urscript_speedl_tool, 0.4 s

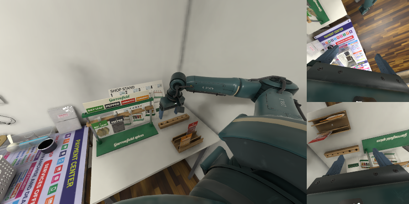R 83 377 416, -8 98 16, -91 -1 -41, 86. L -437 53 -17, 0 100 -1, -21 -1 -98, 110. Base. Head -35 35. Camera 606, 0 58 81, 100 0 0

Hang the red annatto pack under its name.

speedl(in_tool([0.065, -0.214, 0.066, 0.00, 0.02, 0.00]), a=5) # right
rq_move(55) # right
speedl(in_tool([0.000, 0.000, 0.000, 0.00, 0.00, 0.00]), a=5) # left
rq_move(0) # left
set_base([0.000, 0.000, 0.000])
set_head([0.00, 0.00])
